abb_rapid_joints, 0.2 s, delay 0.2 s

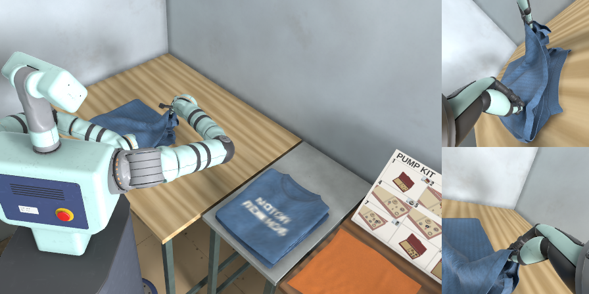R joints 55 52 -52 86 59 -43 70, 636 -184 112, 17 42 -89, 98 -3 18, 0, tips 12 34 105, 19 41 105, 3 41 106. L joints 75 9 -88 91 67 -128 162, 449 -64 45, 22 7 -97, -93 -28 -23, 0, tips 12 -39 104, 18 -42 105, 3 -37 104. Torso joints 260. Base. Camera -647 -492 1174, 72 5 -69, 12 -99 5
T_ROB_R: MoveAbsJ [54.7,52.3,-51.7,85.9,59.3,-42.6,69.7], vmax, fine, tool0;
T_ROB_R: g_MoveTo 0.0;
T_ROB_R: Set_thumb [11.7,34.4,104.9];
T_ROB_R: Set_index [19.0,41.1,105.2];
T_ROB_R: Set_middle [3.3,41.2,106.0];
T_ROB_L: MoveAbsJ [74.6,8.5,-87.5,90.5,67.0,-128.4,162.2], vmax, fine, tool0;
T_ROB_L: g_MoveTo 0.0;
T_ROB_L: Set_thumb [11.8,-39.1,103.8];
T_ROB_L: Set_index [18.3,-41.8,105.4];
T_ROB_L: Set_middle [3.3,-36.5,104.5];
Set_torso [260.1];
Set_base [0.0,0.0,0.0];

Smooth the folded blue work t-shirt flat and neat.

T_ROB_R: Set_thumb [14.8,57.2,94.8];
T_ROB_R: Set_index [15.5,26.4,97.8];
T_ROB_R: Set_middle [4.1,32.4,101.0];
T_ROB_L: MoveAbsJ [75.0,9.3,-87.5,92.7,66.7,-131.2,163.7], vmax, fine, tool0;
T_ROB_L: Set_thumb [12.7,-38.1,104.8];
T_ROB_L: Set_index [17.3,-40.8,105.4];
T_ROB_L: Set_middle [3.3,-41.5,105.5];
Set_base [-0.1,-0.1,0.0];
